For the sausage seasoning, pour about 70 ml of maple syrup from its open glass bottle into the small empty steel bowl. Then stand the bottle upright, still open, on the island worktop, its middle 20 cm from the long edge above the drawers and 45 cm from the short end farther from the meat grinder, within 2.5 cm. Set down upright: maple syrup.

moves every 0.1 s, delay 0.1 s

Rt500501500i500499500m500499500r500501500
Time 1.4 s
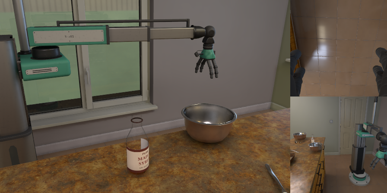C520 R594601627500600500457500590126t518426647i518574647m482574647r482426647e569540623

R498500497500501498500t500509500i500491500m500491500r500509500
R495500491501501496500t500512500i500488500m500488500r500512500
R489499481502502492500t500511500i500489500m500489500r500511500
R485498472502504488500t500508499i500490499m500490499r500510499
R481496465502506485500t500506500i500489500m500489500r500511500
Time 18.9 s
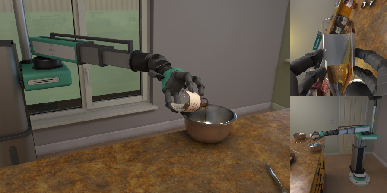C520 R533567421533523408453588505049t519468646i518533646m482533646r482468646e493553493

hold
hold
hold
hold
hold
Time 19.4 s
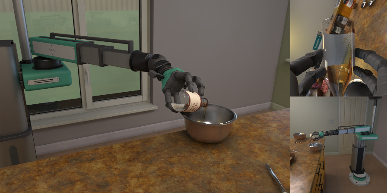C520 R533567421533523408453588505049t519468646i518533646m482533646r482468646e493553493

hold
R499500499501500497500
R499501499503499493500
R498501498505499489500
R497501498506499486500
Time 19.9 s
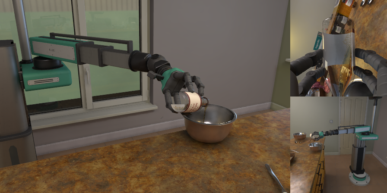C520 R533568421535523409458590507049t519468646i518533646m482533646r482468646e492553492

R497501498507499485500
R498501499508499484500
R499501500508500484500
R500501501509501484500
R501501501509501484500
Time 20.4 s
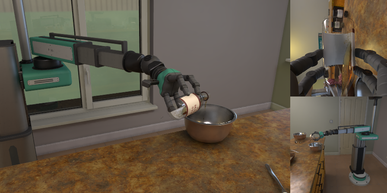C520 R532568420543524413485597519049t519468646i518533646m482533646r482468646e486553490

R500501501509501484500
R500501501509501485500
R499502500509502485500
R498502498510502485500
R496502497510503485500
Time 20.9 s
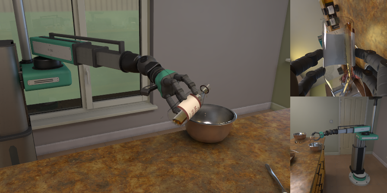C520 R532569421548525416515592536049t519468646i518533646m482533646r482468646e484553489

R493503495510504485500
R492503493510504486500
R491503491510504486500
R490504490511504486500
R488504488511504486500
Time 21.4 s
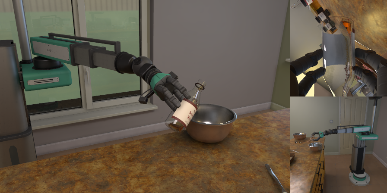C520 R529570417550528418542575551049t519468646i518533646m482533646r482468646e480553485

R487504486510505487500
R486504485511505487500
R485504484511505486500
R483504482511505486500
R482504480510505487500
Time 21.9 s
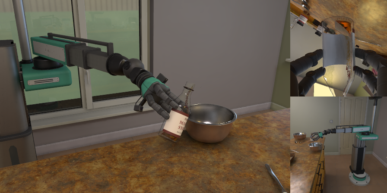C520 R521573410550532420564549559049t519468646i518533646m482533646r482468646e473553477

R481503478510505487500
R481503476510505486500
R481503476510505487500
R481502476509505488500
R483500479508504490500
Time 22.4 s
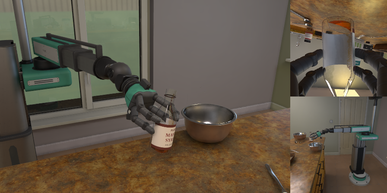C520 R511575397552534421578519559049t519468646i518533646m482533646r482468646e464554465

R486500482506503492500
R490500487504502494500
R493500492502502496500
R496500497501501498500
R499500499
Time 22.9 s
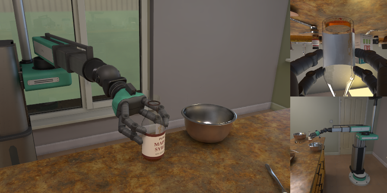C520 R504575389552535422583501556049t519468646i518533646m482533646r482468646e458553457

hold
hold
hold
R500501500
R500507500e500508501
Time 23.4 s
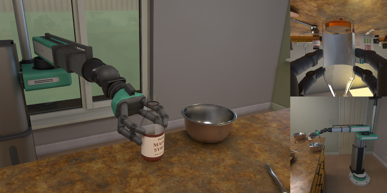C520 R504575388552535422583500556049t519468646i518533646m482533646r482468646e458553457

R500516501e500516501
R500523501e500521500
R500525500e500522500
R500522500e500522500
R499517500e499518501
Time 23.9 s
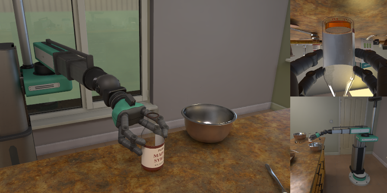C520 R504584388552536422583500556049t519468646i518533646m482533646r482468646e458562457

Re500509500
R500501500
hold
hold
hold
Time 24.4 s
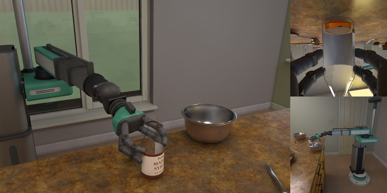C520 R504588388552535422583500556049t519468646i518533646m482533646r482468646e458567457

Rt500527491i500461486m500461486r500538486
Rt500509498i500486497m500486497r500514497
Rt500499500i500501500m500501500r500499500
Rt500498500i500502500m500502500r500498500
Rt500497500i500503500m500503500r500497500
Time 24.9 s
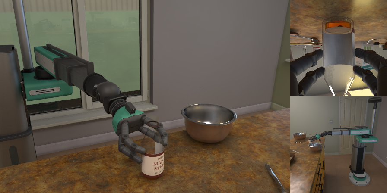C520 R504588388552535422583500556051t519467646i518534646m482534646r482467646e458567457

Rt500496500i500503500m500503500r500497500
Rt500487500i500512500m500512500r500487500
Rt500489500i500511500m500511500
Ri500508500m500508500r500491500
Rt500498500
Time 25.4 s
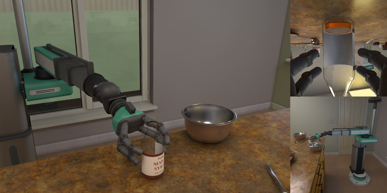C520 R504588388552535422583500556072t519455646i518544647m482544647r482456646e458567457

hold
R498500503
R495500507
R491500514
R487501519
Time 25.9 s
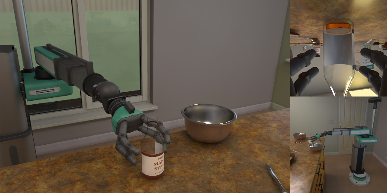C520 R503588390552535422583500556077t519453646i518546646m482546647r482454646e457567458

R482500525
R479500529
R480500529
R484501525
R488501518
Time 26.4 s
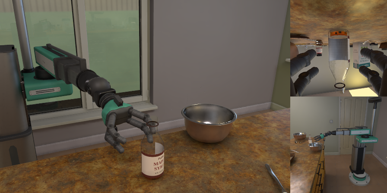C520 R493588404552535422583500556077t519453646i518546646m482546647r482454646e447567472

R493500511
R497500504
R499501501
hold
R500500500
